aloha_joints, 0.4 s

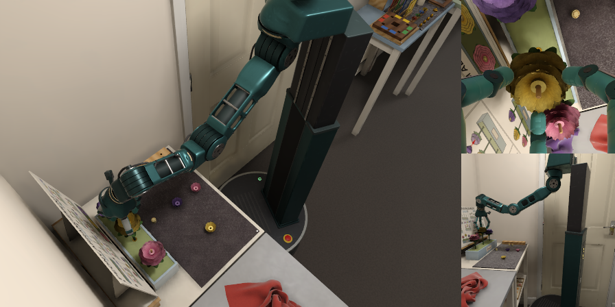R joints -28 52 62 -31 -87 -134, 627 222 221, 0 0 -100, -91 42 0, 59, tips 0 -37 152, 32 18 153, -33 19 152. Torso joints 732. Base. Camera 535 765 1249, -23 -53 -81, -94 34 5
[-0.481, 0.907, 1.081, -0.533, -1.520, -2.334, 0.40, 0.000, -0.037, 0.152, 0.032, 0.018, 0.153, -0.033, 0.019, 0.152, 0.732, 0.000, 0.000, 0.000]

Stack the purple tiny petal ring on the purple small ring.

[-0.480, 0.911, 1.124, -0.532, -1.560, -2.358, 0.40, 0.000, -0.037, 0.152, 0.032, 0.019, 0.152, -0.032, 0.019, 0.152, 0.732, 0.000, 0.000, 0.000]
